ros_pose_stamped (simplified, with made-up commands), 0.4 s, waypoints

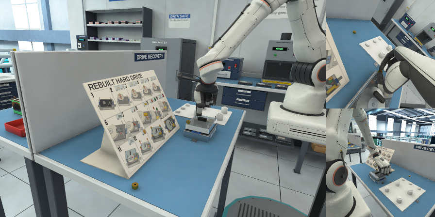R 484 177 53, 1 -3 -100, 30 -95 3, 0, tips 25 51 154, 27 82 156, 9 62 101, -14 57 90, -30 56 81. Base. Camera 218 1053 369, 45 -84 -31, -88 -48 4
pose: {position: {x: 0.4842, y: 0.1774, z: 0.0526}, orientation: {x: 0.988, y: 0.151, z: 0.002, w: 0.015}}
gripper: {position: 0.0003}
thumb: {thumb_x: 0.0253, thumb_y: 0.0505, thumb_z: 0.1536}
index: {index_x: 0.0275, index_y: 0.0822, index_z: 0.1562}
middle: {middle_x: 0.0094, middle_y: 0.0620, middle_z: 0.1013}
ring: {ring_x: -0.0137, ring_y: 0.0572, ring_z: 0.0901}
little: {little_x: -0.0299, little_y: 0.0561, little_z: 0.0814}
base: {forward: 0.0000, left: 0.0000, turn_left: 0.000}

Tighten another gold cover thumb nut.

pose: {position: {x: 0.4867, y: 0.1781, z: 0.0520}, orientation: {x: 0.994, y: -0.110, z: -0.001, w: 0.016}}
gripper: {position: 0.0000}
thumb: {thumb_x: 0.0281, thumb_y: 0.0752, thumb_z: 0.1407}
index: {index_x: 0.0308, index_y: 0.0582, index_z: 0.1417}
middle: {middle_x: 0.0094, middle_y: 0.0621, middle_z: 0.0942}
ring: {ring_x: -0.0141, ring_y: 0.0582, ring_z: 0.0836}
little: {little_x: -0.0297, little_y: 0.0579, little_z: 0.0759}
base: {forward: -0.0001, left: 0.0002, turn_left: 0.000}
